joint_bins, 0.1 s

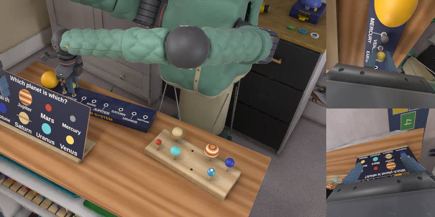R joints 125 47 -110 87 -67 98 -142, 817 -351 303, 0 0 -100, 0 -100 0, 110. L joints 117 -7 -105 101 115 -68 17, 509 -338 72, 0 0 -100, -99 -13 0, 23. Torso joints 449. Camera 1276 412 985, -65 -31 -70, -47 88 5

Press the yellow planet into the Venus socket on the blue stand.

128 128 128 128 128 128 128 255 127 128 127 128 126 129 129 0 128
